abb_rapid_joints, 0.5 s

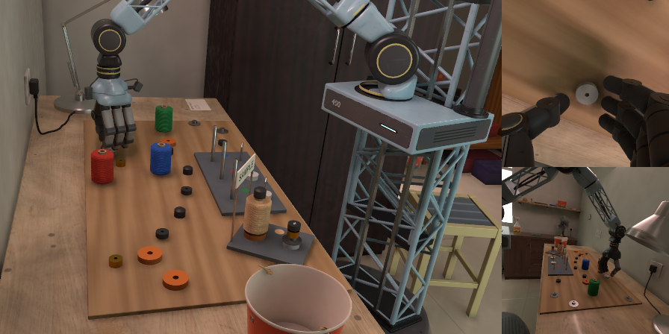R joints 38 51 19 88 -20 45 -111, 737 -324 54, 0 1 -100, -17 99 1, 43, tips 0 -34 176, 30 32 178, 0 32 178, -30 32 178. Torso joints 527. Camera 1171 1009 623, -52 -75 -41, -85 52 11
MoveAbsJ [38.1,50.8,18.6,87.8,-19.8,45.1,-111.3], vmax, fine, tool0;
g_MoveTo 42.5;
Set_thumb [0.0,-33.7,175.5];
Set_index [30.3,31.6,177.9];
Set_middle [0.0,32.1,178.4];
Set_ring [-30.3,31.6,177.9];
Set_torso [526.5];

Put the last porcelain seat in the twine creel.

MoveAbsJ [37.9,51.2,18.4,88.1,-20.0,44.1,-111.1], vmax, fine, tool0;
Set_thumb [0.0,-33.8,175.5];
Set_index [30.3,32.0,178.0];
Set_middle [0.0,31.5,178.3];
Set_ring [-30.3,32.0,178.0];
